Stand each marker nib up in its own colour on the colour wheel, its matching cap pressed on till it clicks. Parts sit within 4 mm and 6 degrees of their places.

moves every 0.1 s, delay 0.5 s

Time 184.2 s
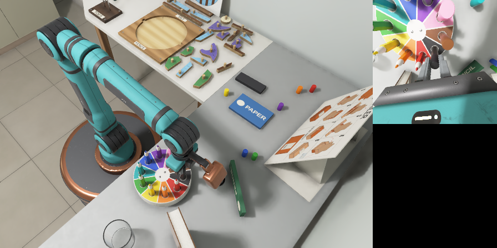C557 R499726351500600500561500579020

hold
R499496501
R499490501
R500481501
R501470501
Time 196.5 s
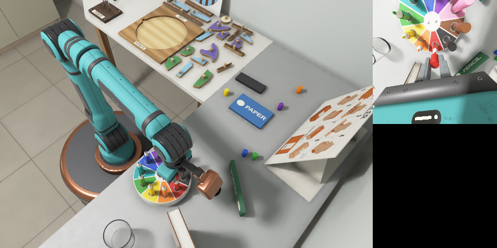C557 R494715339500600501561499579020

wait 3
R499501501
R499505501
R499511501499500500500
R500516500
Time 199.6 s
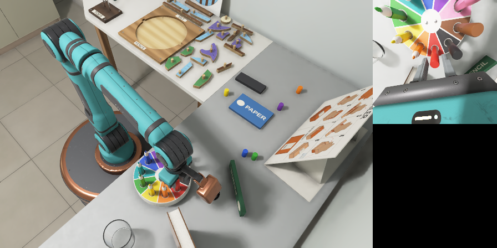C557 R494725339500600500561500579034

R525470523500496500500
R537478533500495500500
R546486541500493500500
R551494546500493500500
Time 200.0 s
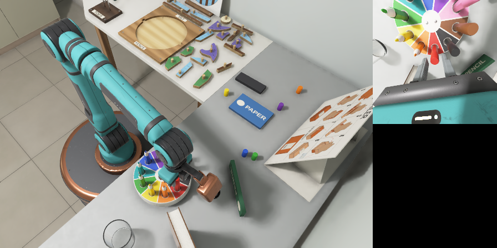C557 R494721340500600500561500579034

R553499548500493499500
R553503548501493499500
R553506548501493499500
R554508548501493499500
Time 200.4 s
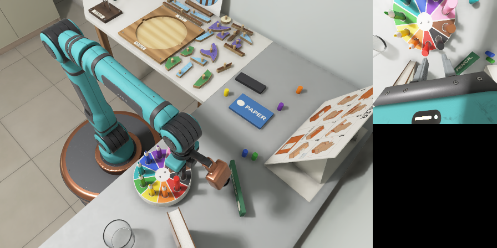C557 R501710345500600500558500581034

R554510548501493499500
R553510549500493499500
R553512548500493500500
R553512548500493500500
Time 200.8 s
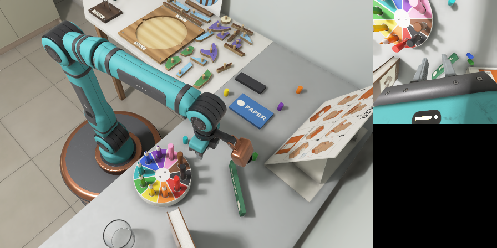C557 R518709360500600499552501586034

R553513547501493500500
R553513547501493499500
R553514547501493499500
R553516547501493499500
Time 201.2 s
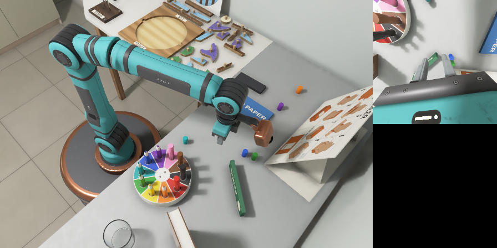C557 R536712376500600500544500590034

R552516547501493499500
R552517546501493499500
R552518546500493499500
R552520545500493500500
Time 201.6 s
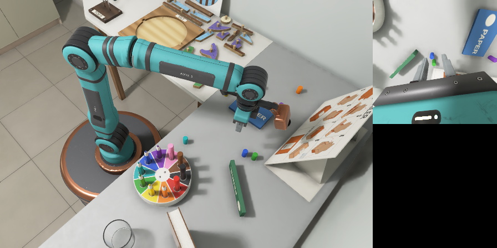C557 R553716391499600500537501593034

R551522545500493500500
R550523543501493500500
R548524541501494499500
R544524538500494499500
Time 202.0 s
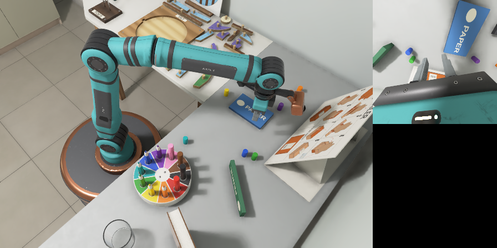C557 R571722407500600500529500596034

R538522532500495499500
R531519526500496500500
R522515519501497500500
R515511513
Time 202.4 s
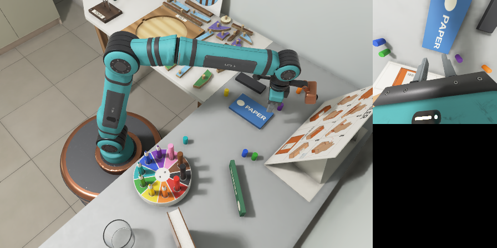C557 R588729422500600500522500598034

R508507507
R504502503500499499500
hold
hold
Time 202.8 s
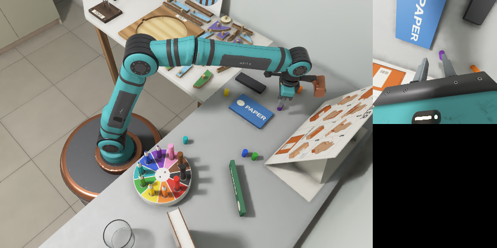C557 R602737433500600499516501599034

R499498500500500500500
hold
R499500499
R498507499
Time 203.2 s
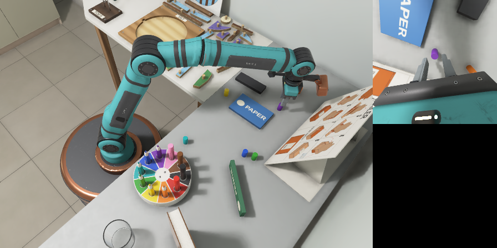C557 R606740437500600500514500599034

R498515499
R498521499
R499524499
R499521499
R499516499
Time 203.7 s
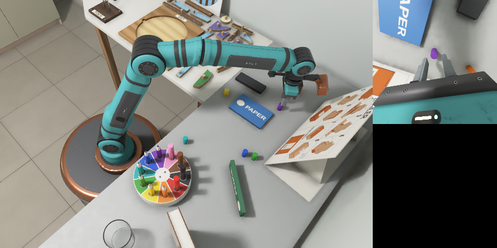C557 R606740437500600500513500599034

R499509499
hold
R499500500
hold
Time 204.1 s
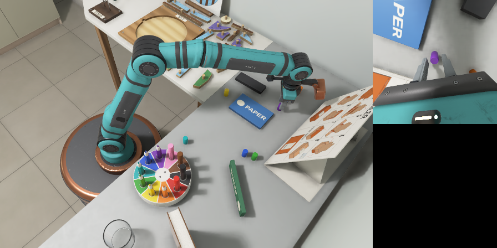C557 R606747436500600500513500599034

hold
hold
hold
R498498498
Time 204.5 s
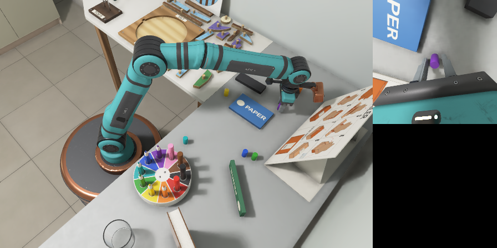C557 R606751436500600500513500599034

hold
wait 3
R499499499500500500466
hold
hold
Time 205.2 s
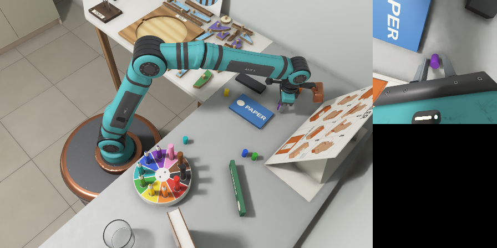C557 R606751436500600500513500599034

R499498500
hold
hold
R499495500
R499490499
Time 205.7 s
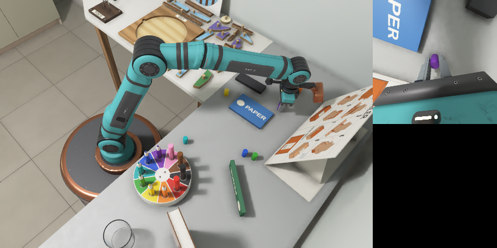C557 R606751436500600500513500599020

R496481498500501500500
R490471496
R479464493500502500500
R464461488500504500500
R451463482500505500500
R442467479500506500500
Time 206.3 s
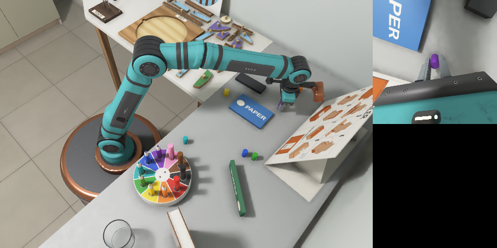C557 R606750436500600500513500599020

R437472477500506500500
R434476477500507501500
R433479476500507501500
R433481475500507501500
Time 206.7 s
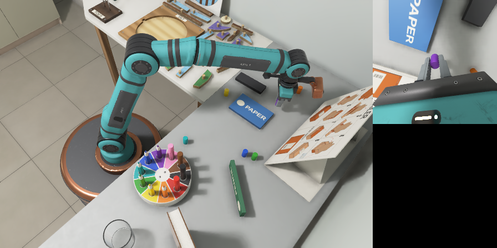C557 R597737433500600500517500598020

R432482475500507500500
R432483475500507500500
R432484475500507500500
R432485474500507501500
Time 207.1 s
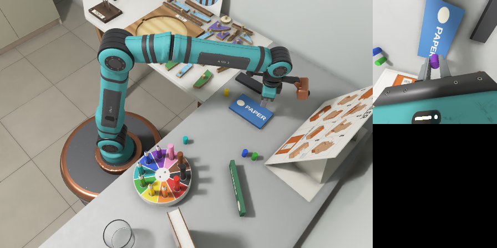C557 R579730426500600500524500597020

R432486474500507501500
R432486474500507501500
R432487474500507501500
R433487473500507500500
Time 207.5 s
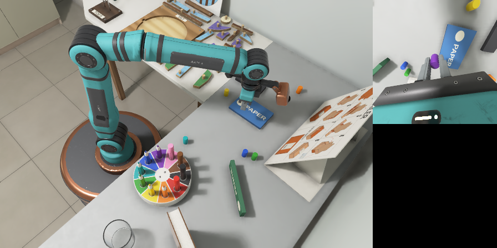C557 R557724418500600500532500595020

R433487472499507500500
R433488471499507500500
R434489470499507501500
R434490468500507501500
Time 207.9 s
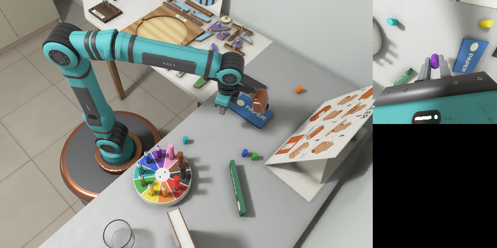C557 R535720409499600501539499592020

R436491466499507501500
R437492464499508500500
R441494462499508500500
R447497461499507500500
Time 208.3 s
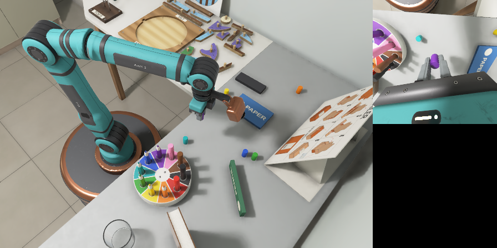C557 R513716400500600501547499588020

R456499463499506500500
R466500466499505501500
R476501473499504501500
R484501479499503501500
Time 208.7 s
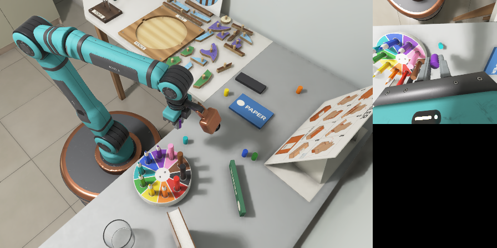C557 R492714389500600501554499584020

R491501487
hold
hold
hold
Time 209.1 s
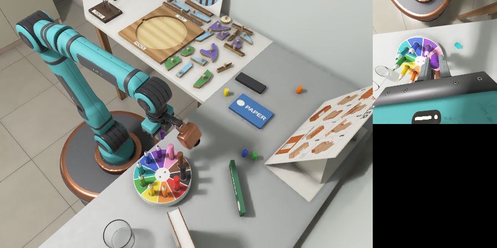C557 R478714377500600501560499580020

R499499500
hold
hold
hold
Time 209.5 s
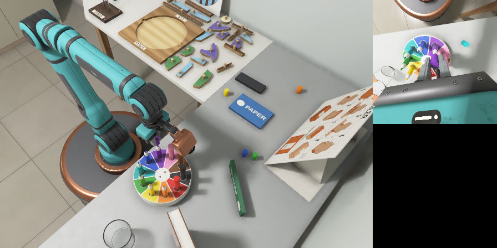C557 R475714373500600500561500579020

hold
R499500501
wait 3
R499502501
R500506501500500499500
R500511501
R499516500
R499518500
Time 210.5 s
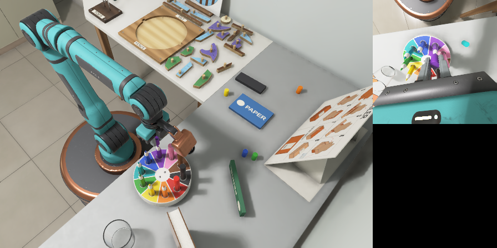C557 R475715372500600500561500579020

R499518500
R499516500
R499514501
R499513501
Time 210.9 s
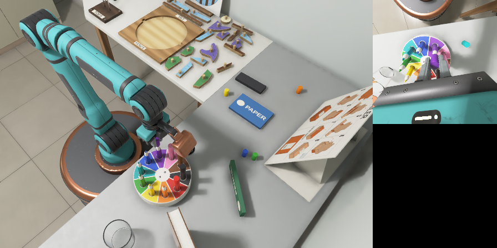C557 R475718373500600500561500579020

R499512501
hold
hold
R499502500
